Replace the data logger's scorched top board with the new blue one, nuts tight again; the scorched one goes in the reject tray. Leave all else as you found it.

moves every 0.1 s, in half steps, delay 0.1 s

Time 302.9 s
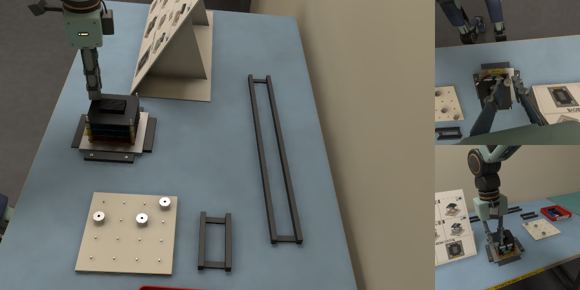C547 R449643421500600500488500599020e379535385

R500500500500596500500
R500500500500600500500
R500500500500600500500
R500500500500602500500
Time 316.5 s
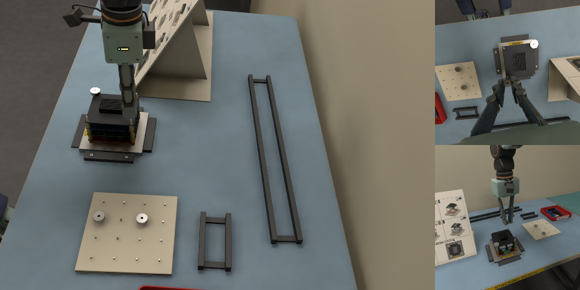C547 R470635401500600500488500599017e390537379

R500510500
R500512500
R500512500
R500510500
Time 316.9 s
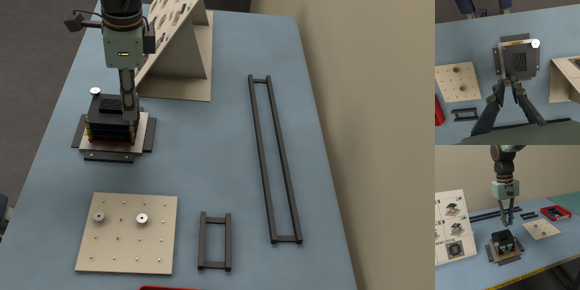C547 R470638401500600500488500599017e390538379

R500510500
R500510500
R500510500
R500510500
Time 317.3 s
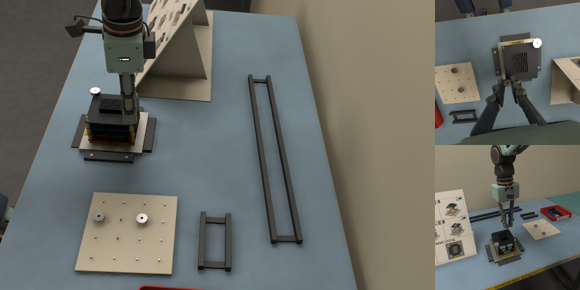C547 R470640401500600500488500599017e391538379

R500510500
R500510500
R500508500
hold
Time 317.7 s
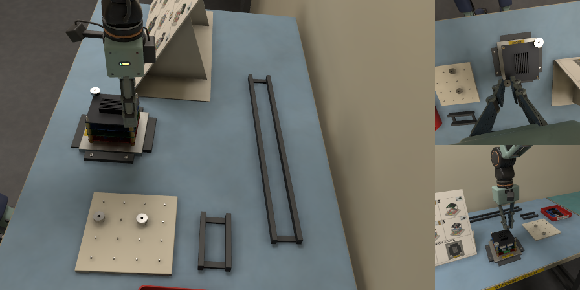C547 R470642401500600500488500599017e392538379

hold
R499500502500528500500
R499500502500558500500
R499502502500580500500
